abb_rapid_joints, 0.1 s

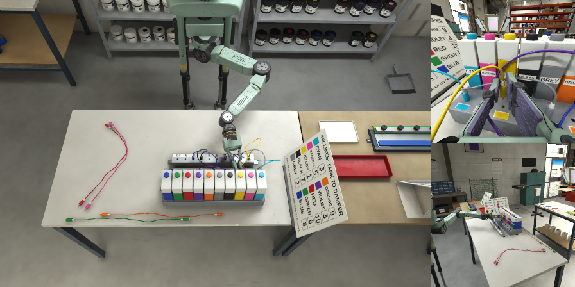R joints -63 94 92 103 -16 -51 96, 956 143 123, 96 19 -21, 19 -98 0, 12. Torso joints 610. Base. Camera 1596 -20 1434, -51 4 -86, 3 100 3
MoveAbsJ [-62.6,94.0,92.2,102.9,-16.2,-51.4,95.8], vmax, fine, tool0;
g_MoveTo 12.3;
Set_torso [609.7];
Set_base [0.0,0.0,0.0];

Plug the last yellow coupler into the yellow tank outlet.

MoveAbsJ [-62.5,93.6,92.5,102.9,-15.7,-51.4,95.7], vmax, fine, tool0;
g_MoveTo 0.4;
Set_base [0.1,0.0,0.0];
